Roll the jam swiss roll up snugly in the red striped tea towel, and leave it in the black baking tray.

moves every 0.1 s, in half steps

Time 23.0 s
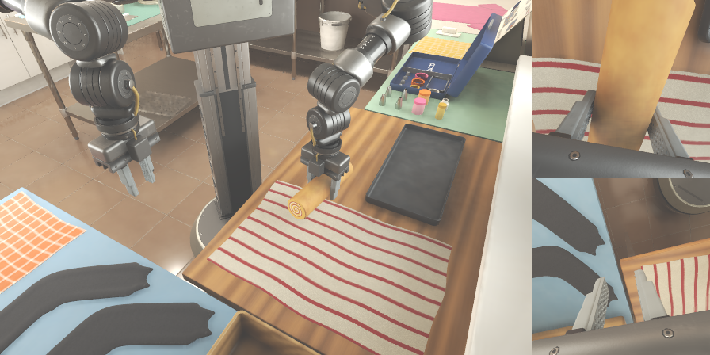C540 R434614378500600501551499586033e383519403 L528657413500600501576500435058e571557447

R519520487498462501500e533500491 L466500402498476501497
R520522489500464500500 L466506404498480501500
R520522489500464500500 L470512407499486498500
R517522488500462500500e518524490 L474524420499492498500
R517520486500462500500e516526491 L478534438
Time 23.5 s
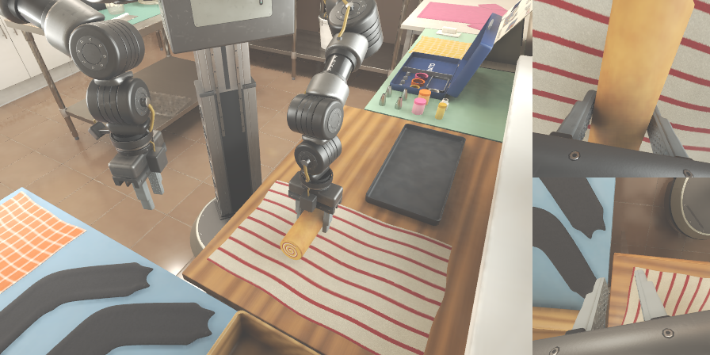C540 R439620374500600501519499598033e390522400 L520661389500600501584501446057e544562440

R519520487500464500500 L486538458e392544504
R522520489500464500500 L494534475e415540511
R520520491500462500500 L500524487
R522520489498462501500 L500516494
R519520487497464499500
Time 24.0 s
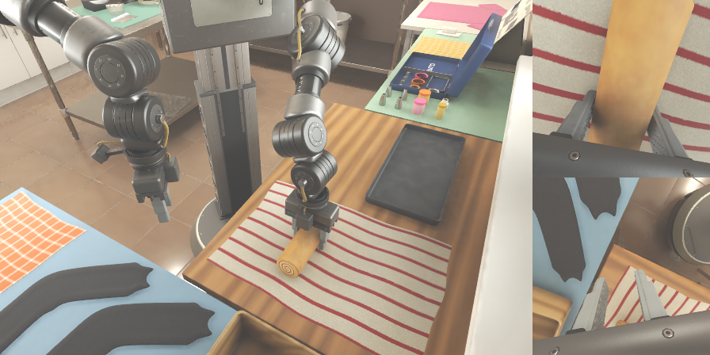C540 R444625371500600500484500599033e397525398 L518667384500600500584500446057e523572442

R518522486499462498500e519526494 L500506500500500500528
R518522486500464500500e519528494
R520522485500464500500e528516495
R521522487500462500500e530510496
R520520489500462500500e524518496
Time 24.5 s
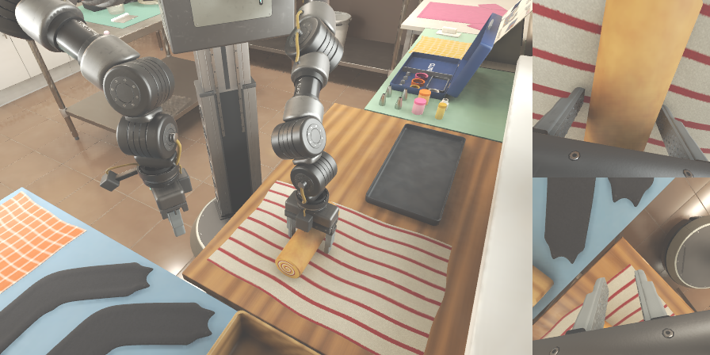C540 R449632367500600500451500587033e404530397 L518668384500600500584500446085e523573442

R518520490498462501500e520530496
R519522487498464501500e522522497
R518524486500464500500
R519520487500464500500
R520516489500466500500e518524498
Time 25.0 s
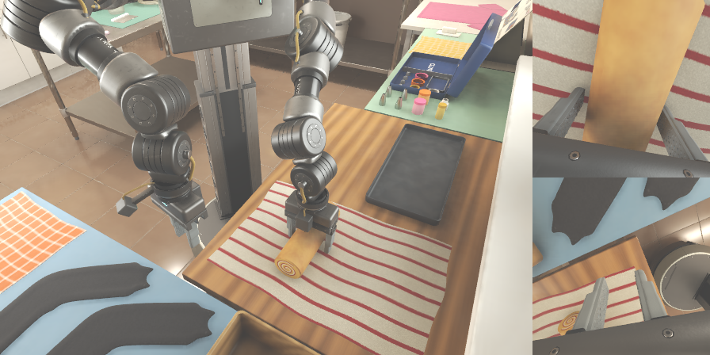C540 R454637364500600500425500566033e411536396 L518668384500600500584500446085e523573442

R514516491500472500500e516524499
R508512493500480500500
R507506496500488500500
R504504499500494500500
hold
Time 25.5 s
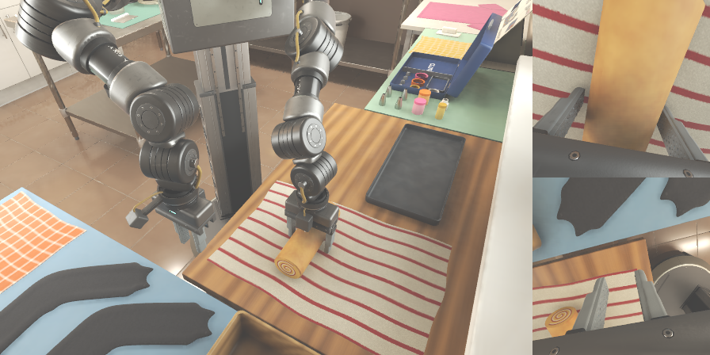C540 R456640362500600501416500555033e415539396 L518668384500600500584500446085e523573442

hold
R504504505 L504488505
R508510510 L508474512
R514518518 L513452519
R521526525497500499500 L518434528
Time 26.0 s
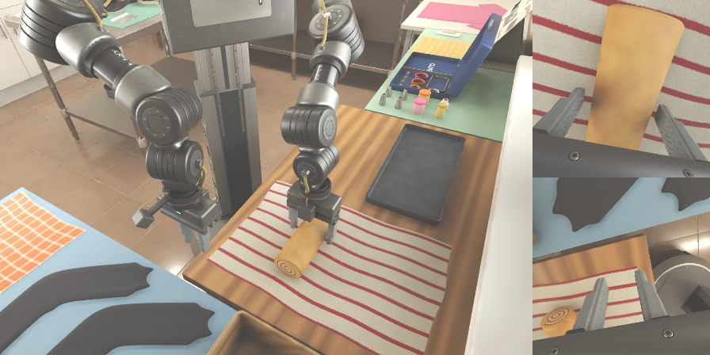C540 R458643365500600500416500555033e415541396 L520661387500600500584500446085e534566440

R523530531 L518434542e611438498
R519532534 L514446561
R521532531 L506466584
R523534531 L503484600
R523532532 L489502602
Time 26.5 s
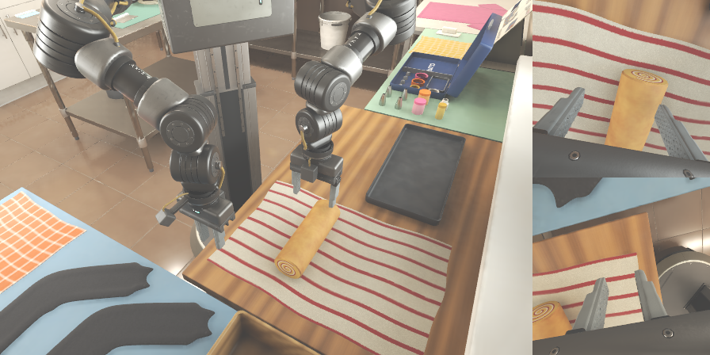C540 R464651373500600499416501555033e418547396 L522651407500600499584499446085e562556443

R523532532 L473514597502500499460e532514515
R521534531 L448522591502500499460e497524503
R517534526 L431528577502500499460e473530496
R513538521 L426536564503500501466e458536493
R510538511 L437540552
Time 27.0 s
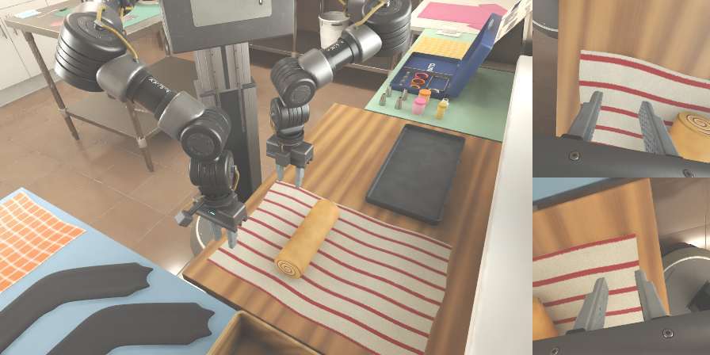C540 R469661380500600499416501555033e422554397 L507658427500600500584500446037e561563444

R506538506 L455546538
R501536504 L470550524
R500526500 L485540511
R500518500 L491528505
R500508500 L496514501
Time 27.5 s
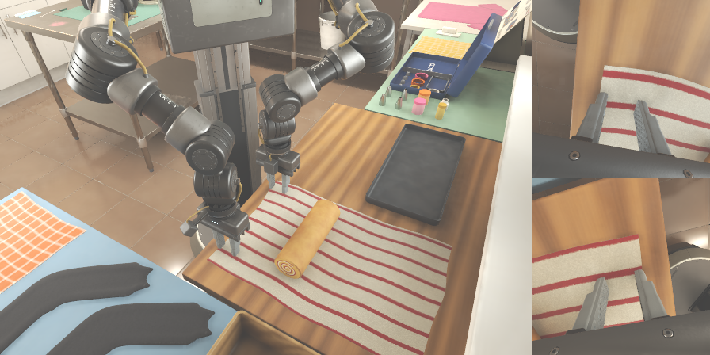C540 R469668381500600500416501555033e425560399 L501668432500600500584500446033e554572444

hold
hold
hold
R498504501 L499504503
R493512504 L495512504
R493516504 L495514504
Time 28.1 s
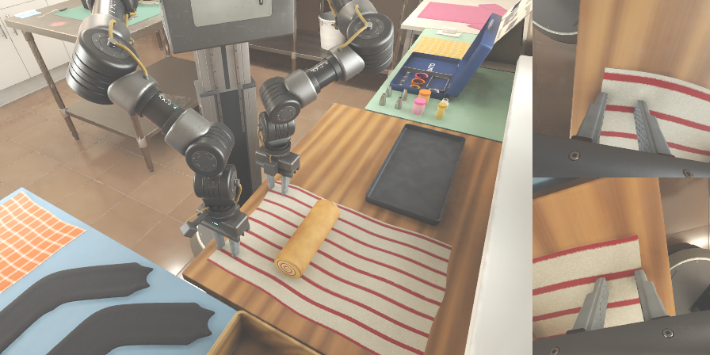C540 R469669381500600499416501555033e424561399 L501670432500600500584500446033e554574445

R497512503 L498510501
hold
R497510503
R498510501500500500490 L502508499500500500490
R502508499 L503506497
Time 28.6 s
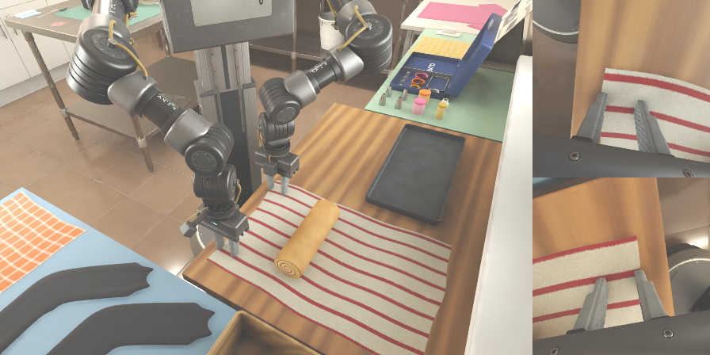C540 R469670381500600499416501555033e424561399 L500670432500600500584500446033e553574445

R505508496500500500490 L507506496499500498490
R509508495500500500490 L511506494499500498490
R510508492500500500490 L512506492500500500490
R510508492500500500490 L512506492500500500490
R507506496499500498493 L511506494500500500490
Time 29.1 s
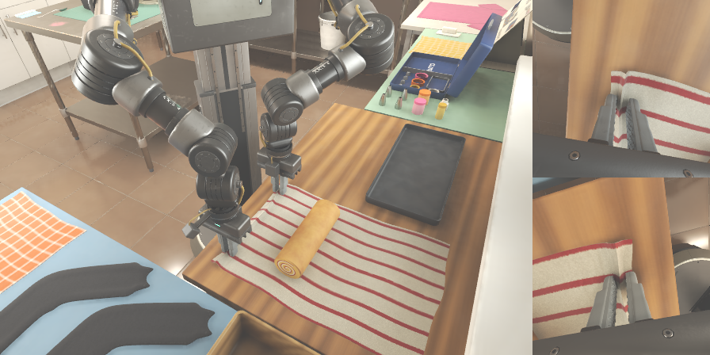C540 R470670380500600499417500555013e427562400 L502670431500600500584500445013e555573445

R504508499499498498493 L507506496499500498493
R502508499502498499493 L503506497499500498493
L504506499500500500494
R500508500500500500495
hold
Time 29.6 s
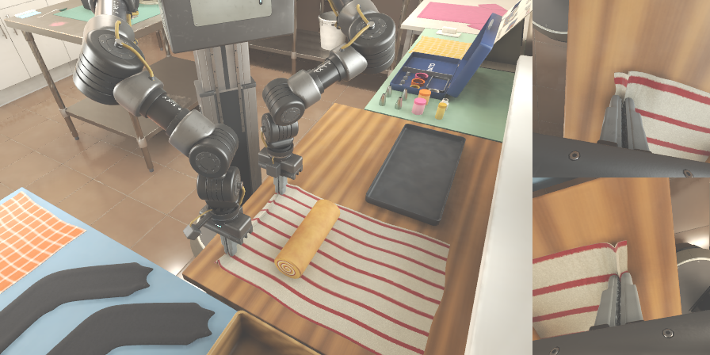C540 R471670380500600499416501554002e427562400 L503670431499600500584500445003e555573445

hold
hold
hold
R495504504 L497504503
R488500508 L490498508
R477492514 L480490515
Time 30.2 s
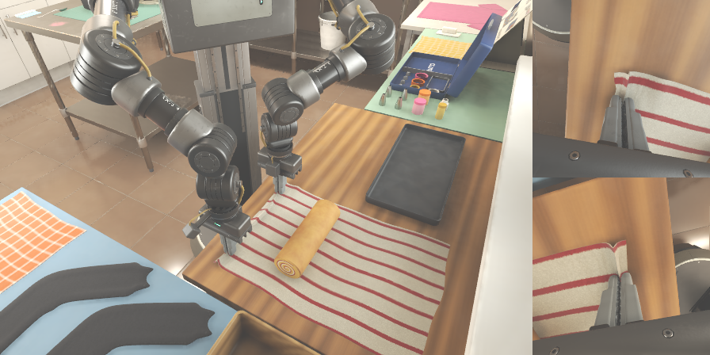C540 R470669380501600499416501554002e425561399 L502670432500600500584500445003e555574445

R466484519503502501500 L471484522501500497500
R461478523 L464478526
R461476523 L463476527e468480487
R460476526 L461476528e461470483
R457476524 L461476528e462472485
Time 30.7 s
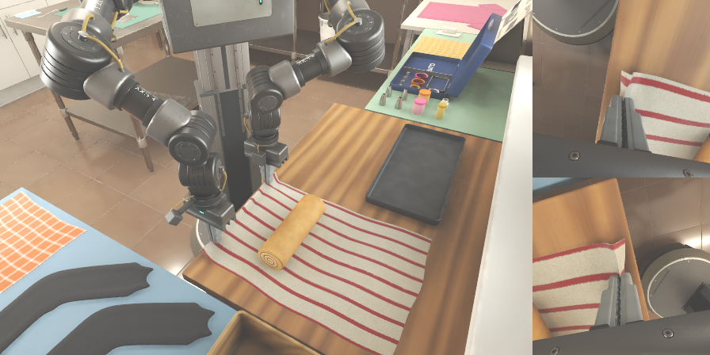C540 R461664386500600500417500555002e414556397 L493664438501600500584499445003e547570442

R464470520 L469470523
R479462513 L482462514e482464489
R507448496 L508448498e506440487
R533438479500500500500 L534438481e529432491
R554434466497500499500 L555434467499500498500e545428496
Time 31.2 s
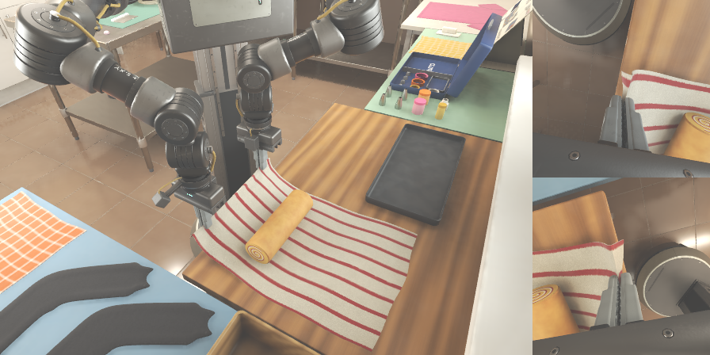C540 R459652388501600500417501555002e409548396 L491652439501600500584499445003e545557439

R564438458497500497500 L567438459498500494500e542418499
R574448451495500491500 L575448452495500491500e536422501
R577462447492500488500 L579462447494500487500
R581486446489500487500 L585484445493500485500
R583506445489500487500 L585508445491500486500
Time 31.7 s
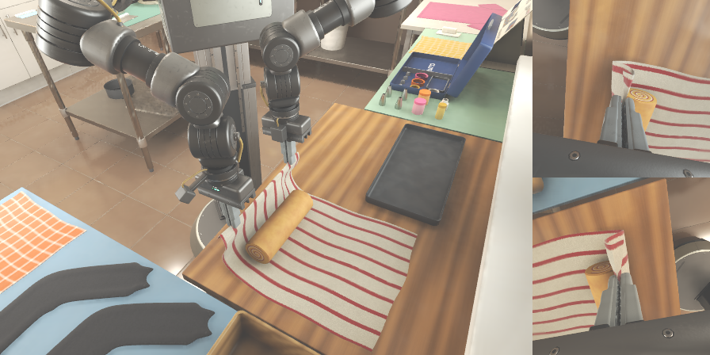C540 R478641375509600495417510555002e422543397 L511640426509599495583489446003e556541440

R576530450489500487500 L580532449491500486500
R564546458489500487500 L568548457491498486500
R544554469491500486500 L547556470491500486500
R527552479492500488500 L527556481492500488500
R515538489493500492500e510528505 L515540489
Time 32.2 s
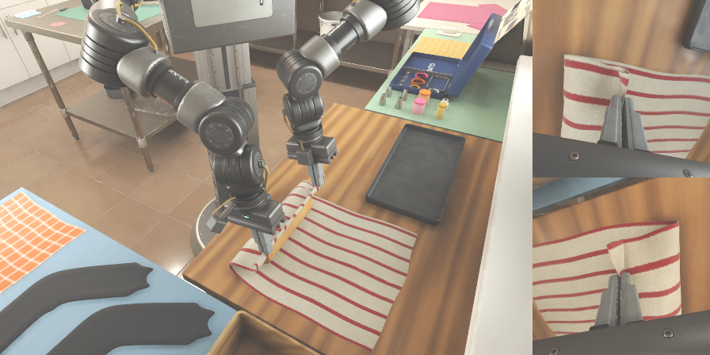C540 R493652365520597488419523553002e432554399 L527652416521597488581476447003e558549441

R510524492496502495532 L511524494497500497531
R512508492 L513510494
R515502493 L515504493
R520496489 L519496487
R521492487 L521488487
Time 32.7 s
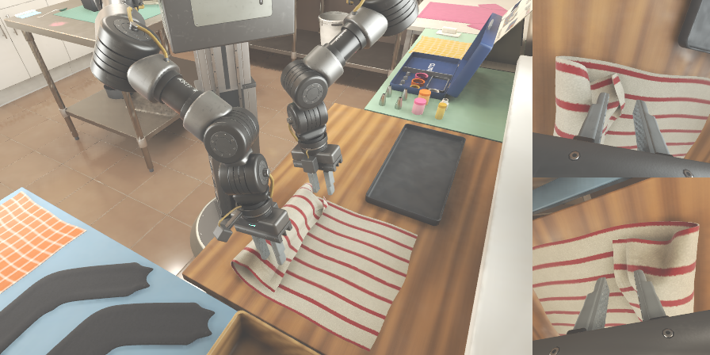C540 R497654362522597486420526554034e436556401 L531655413522597486581474447034e559551441

R512476492501498504500 L516472491501500502500
R497456497502500506500 L508460498503500503500
R470454504504500507500 L504462507504500505500
R441462507508500510500 L506470513504500505466
R417476504508500512500 L516486516504500505500
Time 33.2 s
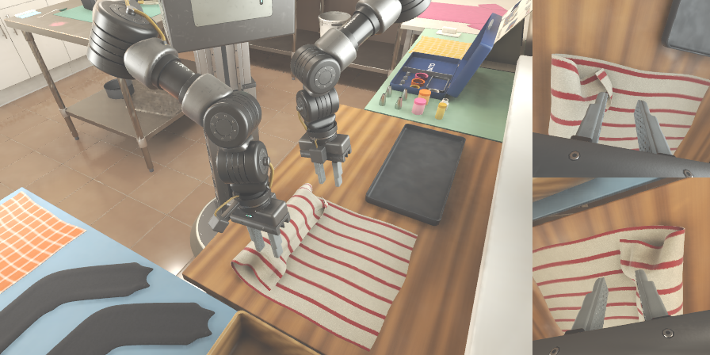C540 R492645362516598489418519554034e435549400 L534646413519598489582478447034e565544443

R410484502508500512500 L521498514504500505500
R406488501508500512500 L528504514504500505500
R404488502508500512500e446470488 L528502514504500505500
R404488504509500514500e453474492 L526502515
R411486504508500512500e454480494 L524502515501500504500
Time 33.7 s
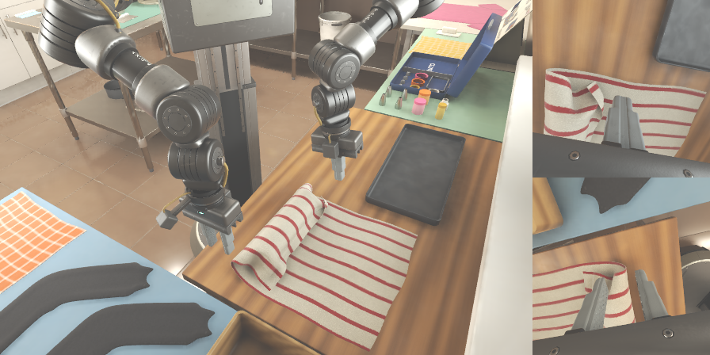C540 R467641362505600496417506555034e420542397 L540646417515599491583483446000e574544447

R429490502508500510500e467484496 L519502513501500504500
R451494499504500507500e478486497 L515500508501500504500
R477500501e487500500
Re494502500
hold
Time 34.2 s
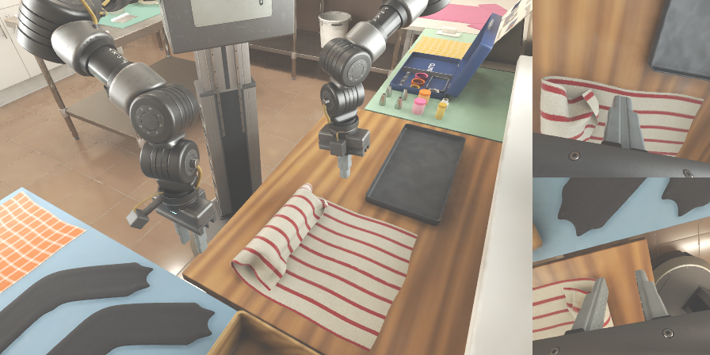C540 R456640362500600500416500555034e414540396 L544647419512599492583486446000e579544449

R500498500
B500500499
B500500492
L500500500 B500500478
L497500499 B500500462
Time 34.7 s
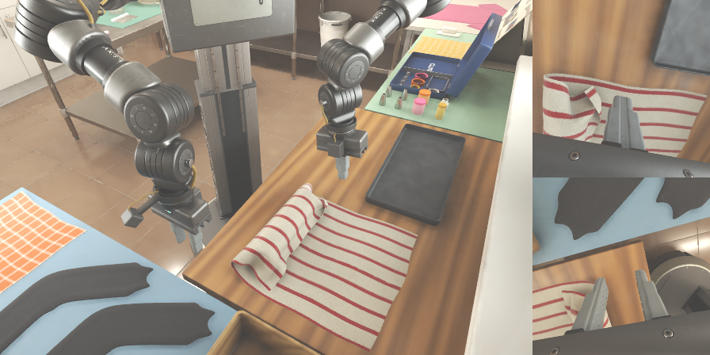C540 R452640363500600500418500557034e410540398 L541647417512599492582486444000e576544446

R494500500 B500500449
R492500501 L493498498 B500500439
B500500433
B500500428
R501500502 L501500502 B500500427
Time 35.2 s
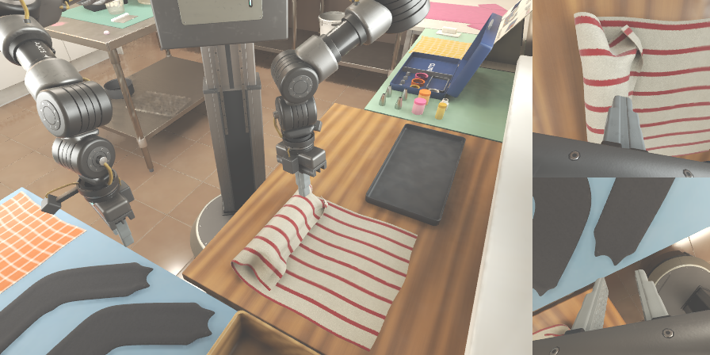C540 R414640370500600500433500574034e382540413 L513647402510599489567486427000e554544423

B500500432
R500500500 B500500440
B500500452
B500500464
R506498500 L506500500 B500500478
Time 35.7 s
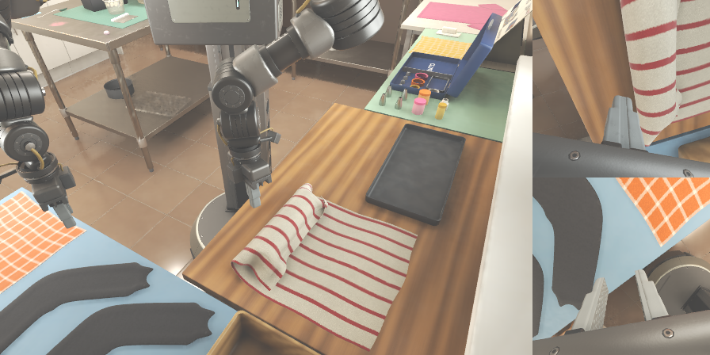C540 R382640384500600500450500587034e360540433 L485647395508599488550485415000e531544407

hold
R506500498 L504500501
hold
L502500499
hold
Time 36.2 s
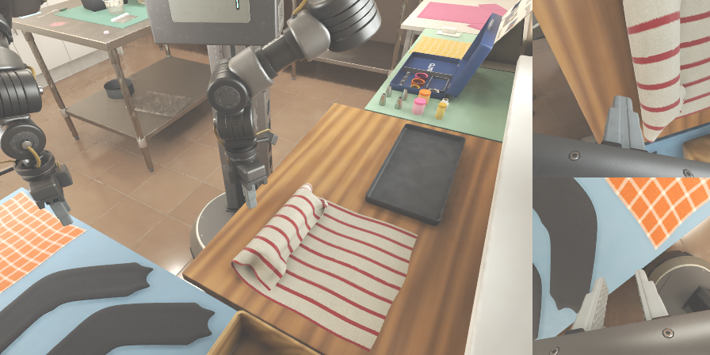C540 R382640385500600500451500587034e359540434 L485647395507599487549485414000e530544406

hold
hold
hold
L508502504500492500500
L513502508500484500500
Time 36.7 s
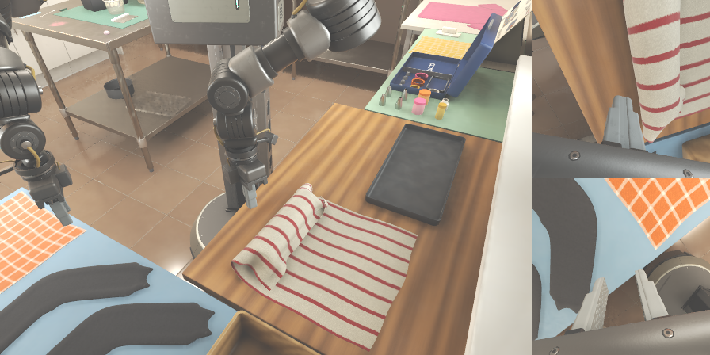C540 R381640385500600500451500587034e359540434 L485647395508599488551485415000e530544406

L523504512500474500500
L528504514500468500500
L530506515500464500500
L531508517499464498500
L523516518499470498500
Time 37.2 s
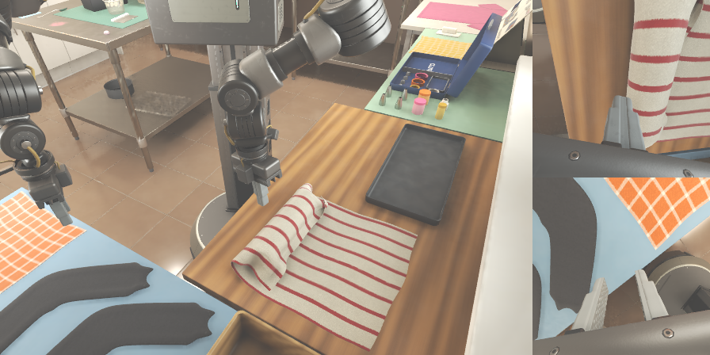C540 R381640385500600500451500587034e359540434 L491648398511599490571485431000e535547406

L511528515500476500500
L502548512500486500500
L496562508e484544503
L497564503e482540504
L504558499
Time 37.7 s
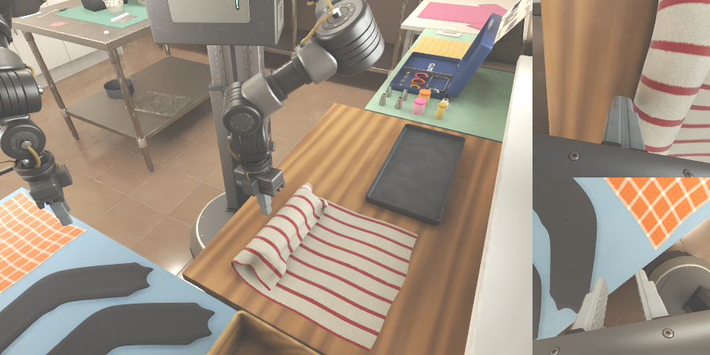C540 R381640385500600500451500587034e359540434 L493661402513599491580485442000e533556407

L511542494
L516526491
L517506488
L515492489
L515480487
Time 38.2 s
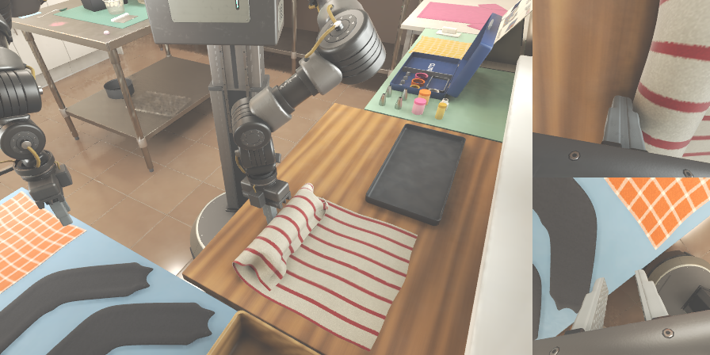C540 R381640385500600500451500587034e359540434 L497666399513599491580485442000e535560408

L518474486
L524468484
L531466479
L537466473
L543470469
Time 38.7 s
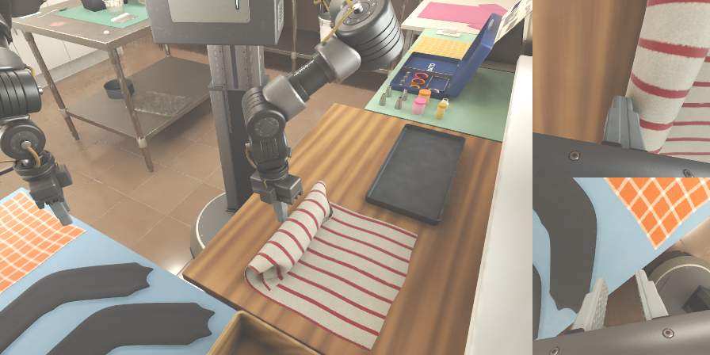C540 R381640385500600500451500587034e359540434 L504658394512599491580485442000e543553408

L550476465e537472505
L553482464
L555488461
L555496461
L551502464
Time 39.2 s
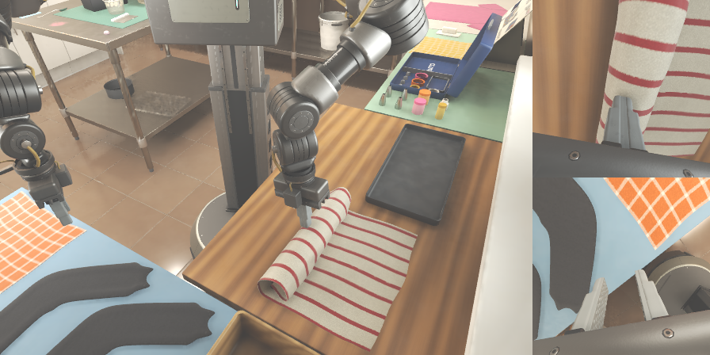C540 R381640385500600500451500587034e359540434 L517653384513599491580485442000e553548410

L548502466
L541502472
L531500477
L524498484e509494503
L515494489e502490499
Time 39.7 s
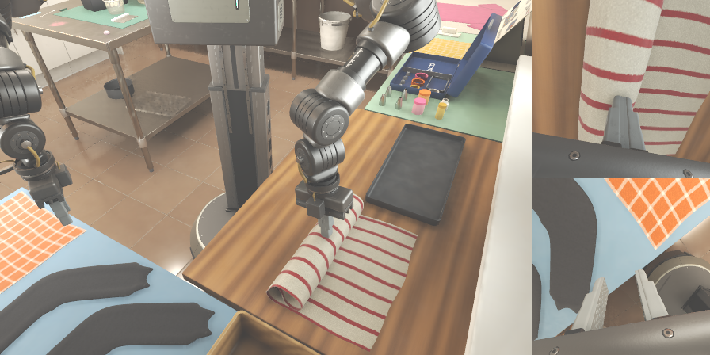C540 R381640385500600500451500587034e359540434 L527653377512599491580485442000e558547411

L501482497
L486470509
L463472527
L442482542
L444496541
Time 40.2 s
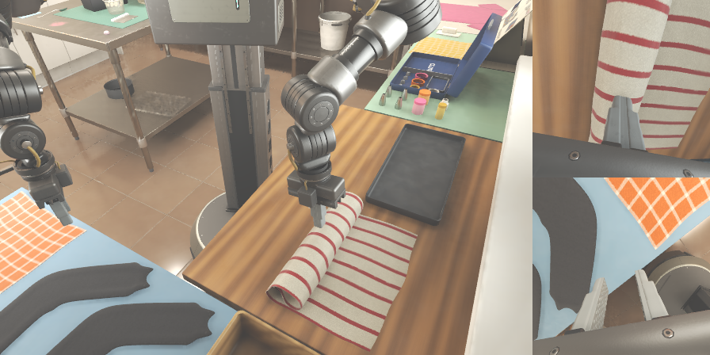C540 R381640385500600500451500587034e359540434 L521648382512599491580485442000e556544410

L459506530
L478506516
hold
hold
hold
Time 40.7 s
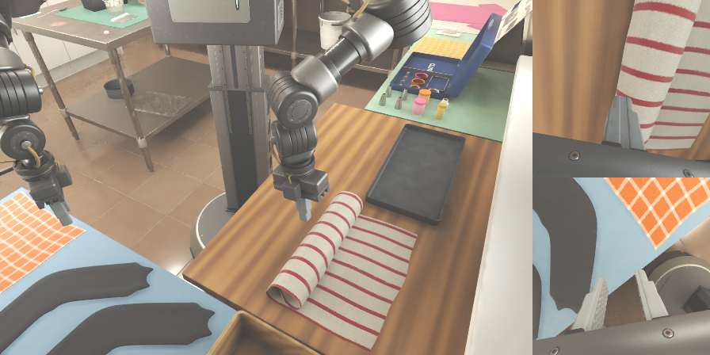C540 R381640385500600500451500587034e359540434 L515649386513599491580485442000e553545409

L493514504497498499500
L484528509496496495500
L481546513496496495500e461528492
L484558509496496495500
L494564506
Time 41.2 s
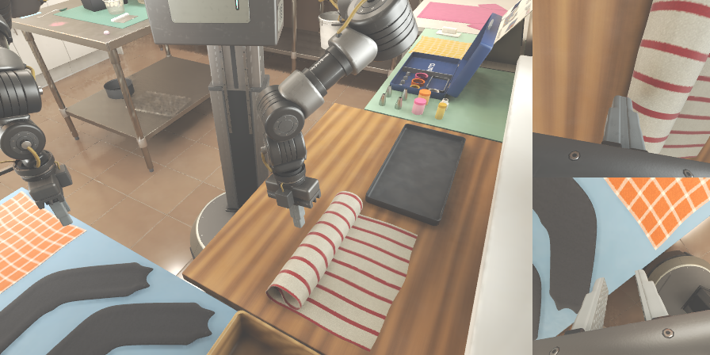C540 R381640385500600500451500587034e359540434 L512658388516598489581480445000e546551408

L502558499
L513542494
L516524491
L516504491
L516492491
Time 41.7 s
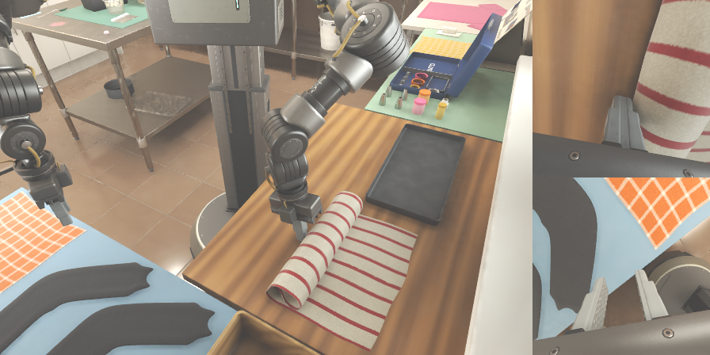C540 R381640385500600500451500587034e359540434 L515667386517598489581480445000e546558409

L515482489
L517474488
L523468486
L529466480
L536468476
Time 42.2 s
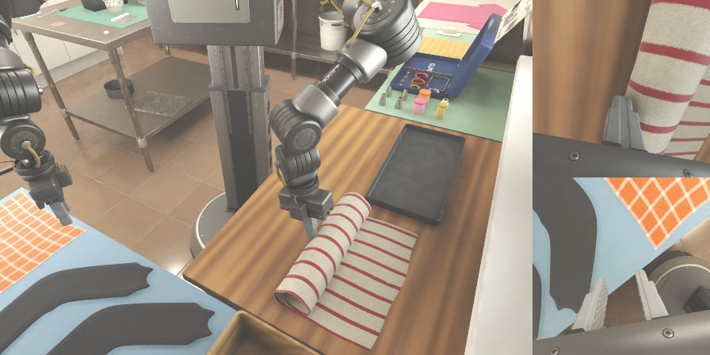C540 R381640385500600500451500587034e359540434 L520660382517598489581480445000e551553410

L543468471e537488509
L550474467
L555480463
L557486461
L557492461
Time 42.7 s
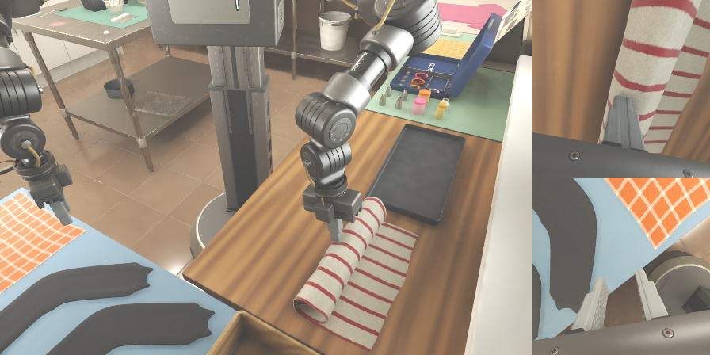C540 R381640385500600500451500587034e359541434 L533653373516598489581480445000e560549412

L557498462
L553502464
L546504468
L541502472
L535504478
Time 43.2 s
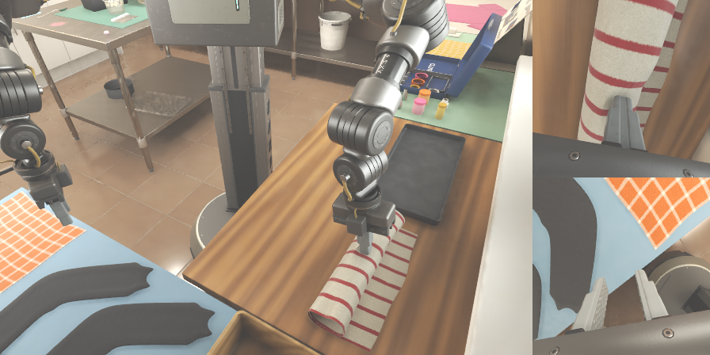C540 R381640385500600500451500587034e359541434 L547653364516598489581480445000e563550413

L528506482
L519502487
L511492494
L495478504
L475466514
